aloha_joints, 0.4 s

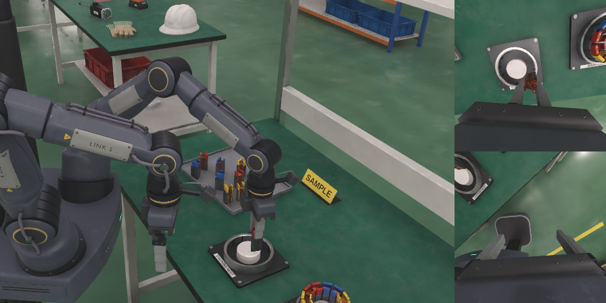R joints -11 2 -8 111 -21 70 11, 361 -262 266, 0 0 -100, 0 -100 0, 110. L joints -31 61 -9 62 -11 67 50, 559 -37 139, 0 0 -100, 32 -95 0, 23. Torso joints 530. Base. Camera 501 -1064 980, -2 86 -51, 100 5 4
[-0.545, 1.067, -0.156, 1.081, -0.192, 1.165, 0.876, 0.21, -0.187, 0.036, -0.138, 1.935, -0.369, 1.213, 0.188, 1.00, 0.530, 0.000, 0.000, 0.000]

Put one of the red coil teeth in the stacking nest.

[-0.538, 1.074, -0.156, 1.092, -0.192, 1.143, 0.874, 0.00, -0.187, 0.036, -0.138, 1.935, -0.369, 1.213, 0.188, 1.00, 0.530, 0.000, 0.000, 0.000]
